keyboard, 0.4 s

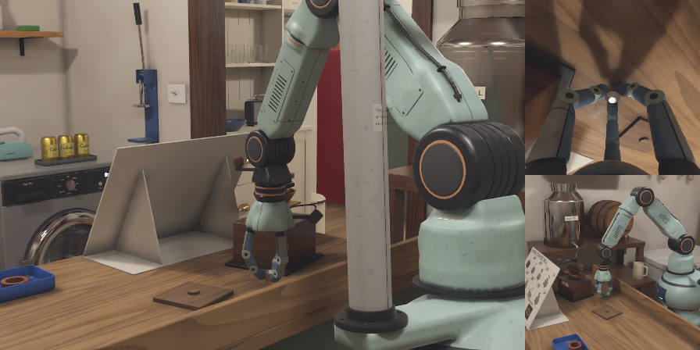R 14 430 1383, 0 100 1, -52 1 -85, 17, tips 0 -16 146, 14 9 146, -15 8 146. Base. Camera 457, 0 17 99, 100 1 0

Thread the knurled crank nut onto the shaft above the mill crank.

> r9 w1 x15
